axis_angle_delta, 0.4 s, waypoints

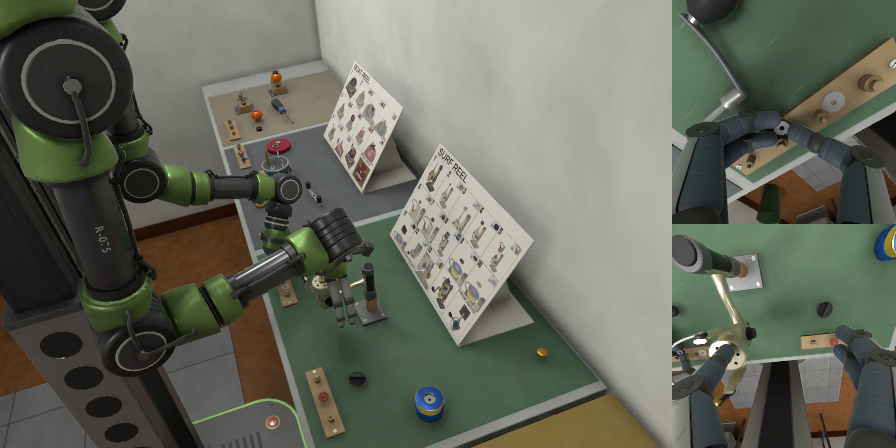R 370 -78 948, 0 0 -100, -2 -100 0, 111, tips 0 -65 145, 12 63 147, -12 63 147. L 299 208 793, 0 0 -100, -70 -71 0, 8, tips 0 12 130, 12 -12 131, -12 -14 131. Base. Camera 217 -796 1725, 18 76 -62, 94 -31 -10

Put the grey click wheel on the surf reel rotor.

right position: -0.9 0.0 0.0; rotation: 0.02 0.01 1.00 16.0; gripper: 11.2; thumb: 0.0 -0.1 0.0; index: 0.0 0.0 0.0
left position: 0.0 0.0 0.0; gripper: 0.2; thumb: 0.0 -0.3 -0.1; index: 0.0 0.4 -0.1; middle: 0.0 0.1 -0.1
base: 0.0 0.0 0.0
